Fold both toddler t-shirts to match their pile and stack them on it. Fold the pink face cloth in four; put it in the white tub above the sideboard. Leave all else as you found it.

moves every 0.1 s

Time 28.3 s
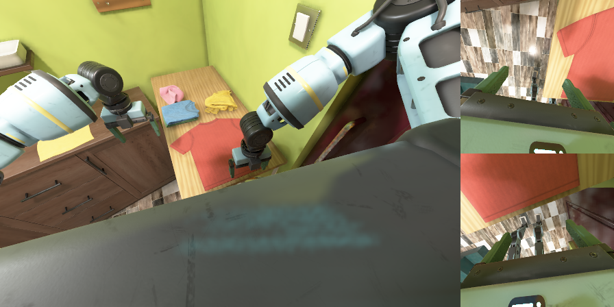C554 R514626318499600500596501528110e569516324 L419606343500600500596500527110e385555273 E484554

hold
E510493
E534475
E567450
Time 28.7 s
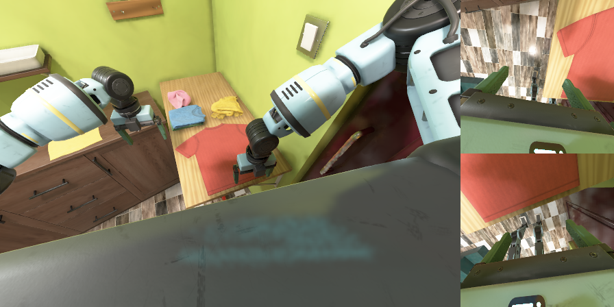C551 R521627316499600500598501520110e576518318 L428607348500600500598499520110e388556281 E488551

E599427
E620411
E625407
E613416
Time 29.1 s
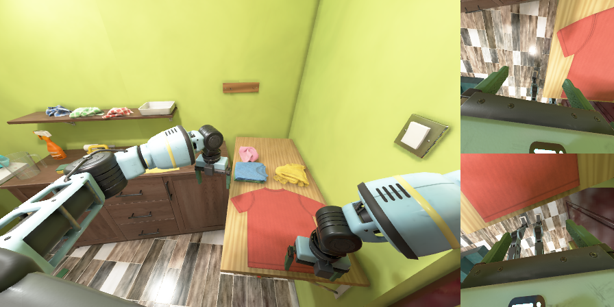C530 R559636292500600501596500472110e609526267 L492616364501600500596499471110e426565324 E516530

E586436
E551463
hold
hold
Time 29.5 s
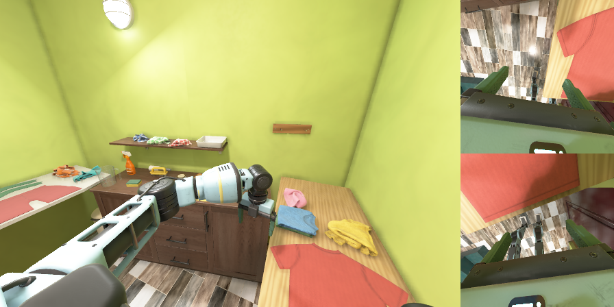C520 R573640276500600501587501450110e616530240 L524620362501600500587499450110e451569338 E530520

hold
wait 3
E497500
E481501
E455504
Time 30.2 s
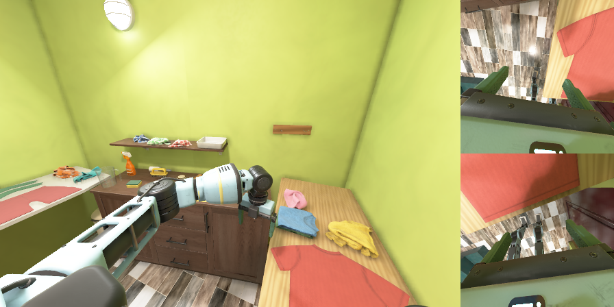C520 R572640277500600501588500452110e615530242 L522620362501600500587499451110e449569337 E529520

E423508
E392511
E367513
E351515
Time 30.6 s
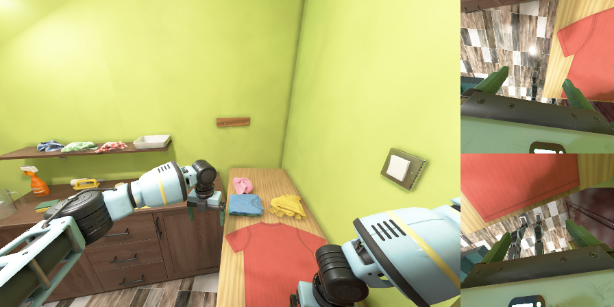C522 R546639302500600501599500490110e600529286 L467619360501600500599499489110e409568309 E506522

E343516
E347515
E360514
E383511
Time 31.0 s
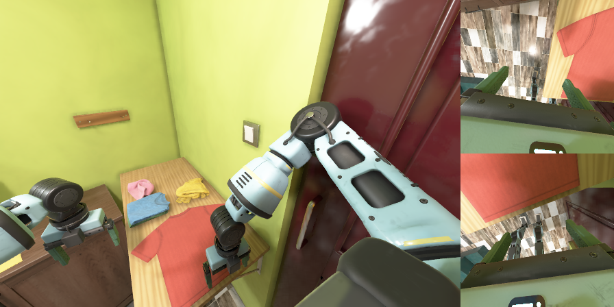C526 R490637315499600500585501553110e541528335 L391617312500600500585499553110e377566236 E468526

E412509
E447505
hold
hold
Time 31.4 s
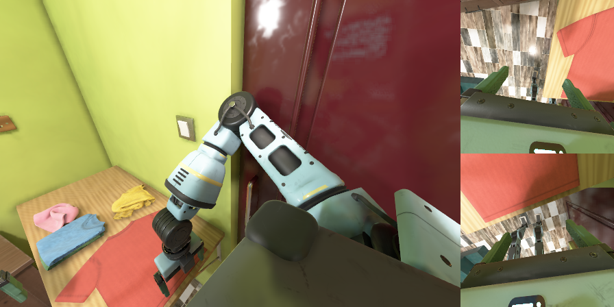C528 R463637308499600500565501576110e506527343 L370617276500600501565499576110e379566199 E451528

hold
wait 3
E501500
E515501
E543503
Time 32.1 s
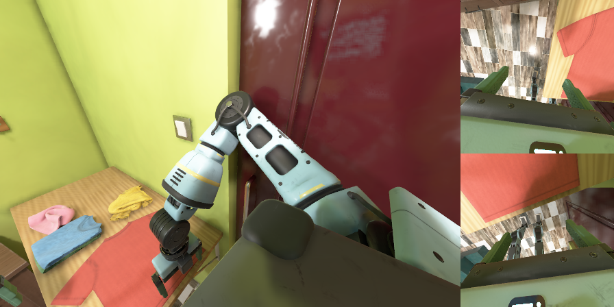C528 R463637308499600500565501576110e506527343 L370617276500600501566499575110e379566199 E451528

E578505
E608507
E627508
E630508
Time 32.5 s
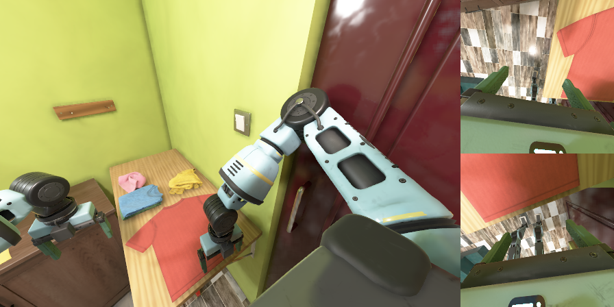C530 R498636315499600500589501545110e551526331 L400616323500600500590499544110e379565248 E473529

E617507
E590505
E554503
hold
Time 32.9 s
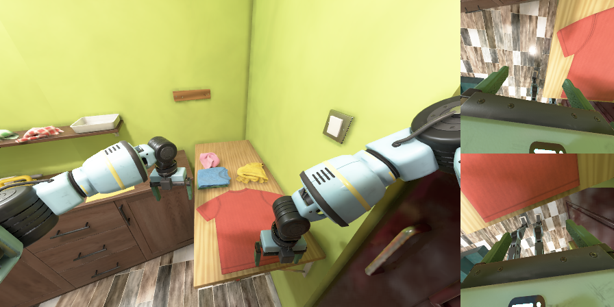C531 R534635308499600501600500506110e589526302 L446615354501600500600499505110e397564294 E497531

hold
hold
hold
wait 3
B500501499
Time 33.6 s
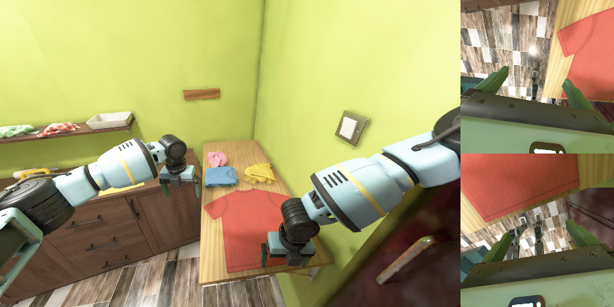C531 R538635306499600501600501500110e593526297 L453615357501600500600499500110e401564300 E500531

B501503496
B501506493
B502508491
B502510488
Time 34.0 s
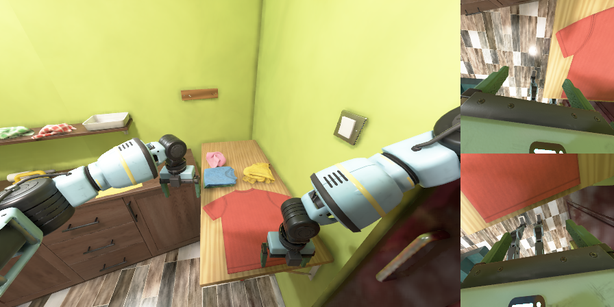C531 R538635306499600501600501500110e593526297 L453615357500600500600500500110e401564299 E500531

B503512486
B503514483
B504516481
B504518478
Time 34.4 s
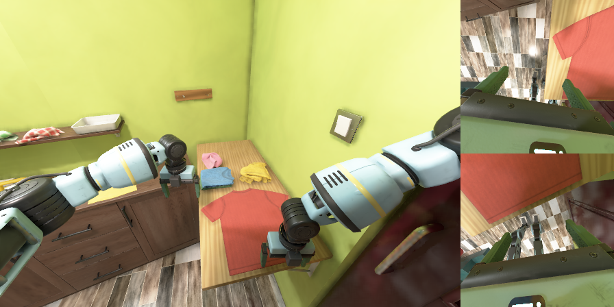C531 R538635306499600501600501500110e593526297 L453615357500600500600500500110e402564299 E500531

B505519476
B505521474
B506523472
B506525470
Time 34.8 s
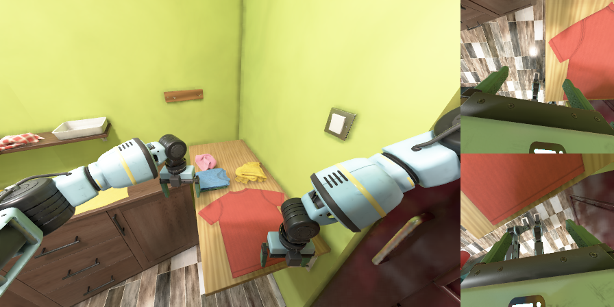C531 R538635306499600501600501500110e593526298 L453615357500600500600500500110e402564298 E500531

B507527467
B507529465
B508530463
B508531462
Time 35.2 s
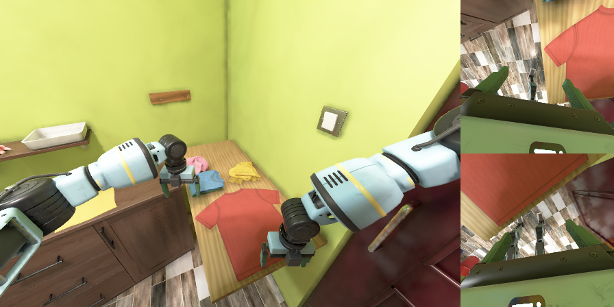C531 R538635306499600501600501500110e594526298 L453615357500600500600500500110e402564298 E500531

B509533460
B509534459
B509535457
B509536456
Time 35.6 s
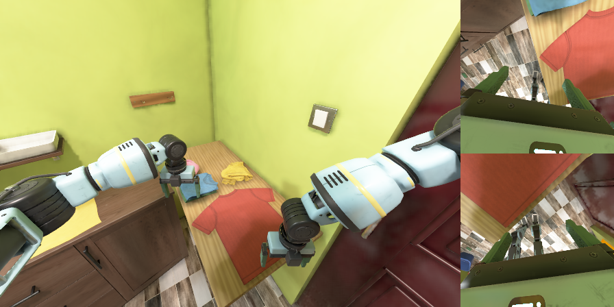C531 R538635306499600501600501500110e594526298 L454615357500600500600500500110e402564298 E500531

B510537455
B510538454
B510538453
B510538453
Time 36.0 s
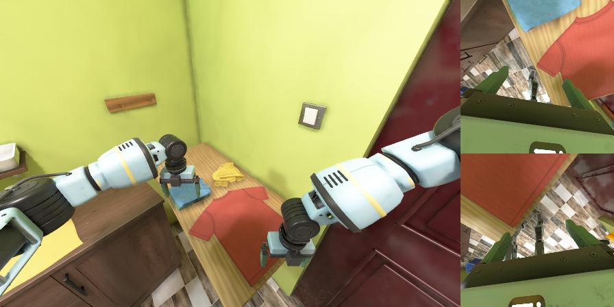C531 R538635306499600501600501500110e593526297 L454615357501600500600499499110e401564300 E500531

B511539452
B511541450
B510540451
B511541450
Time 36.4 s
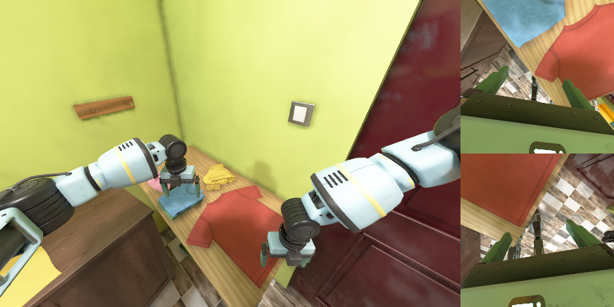C531 R538635306499600501600501500110e594526298 L454615357501600500600499500110e402564297 E500531

B511540451
B511540451
B510540451
B511540451
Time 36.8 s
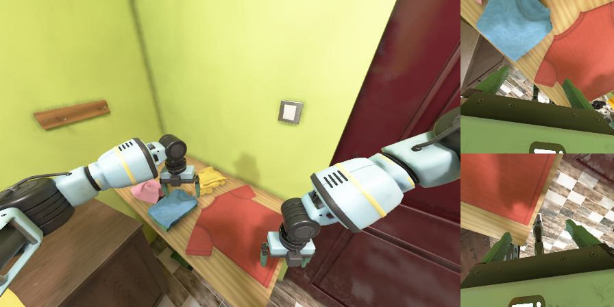C531 R538635306499600501600501500110e594525298 L453615357500600500600500500110e402564297 E500531

B511540451
B510539452
B510539453
B510538454
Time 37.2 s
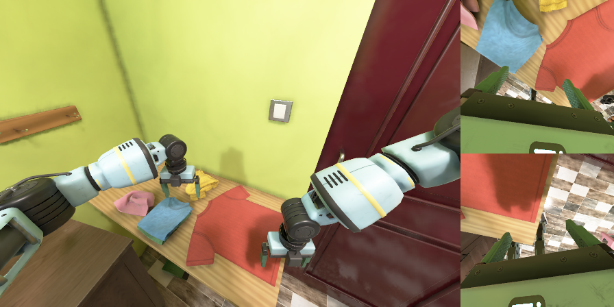C531 R538635306499600501600501500110e594526298 L454615357500600500600500499110e402564298 E500531

B510536455
B509536456
B509535457
B509534459
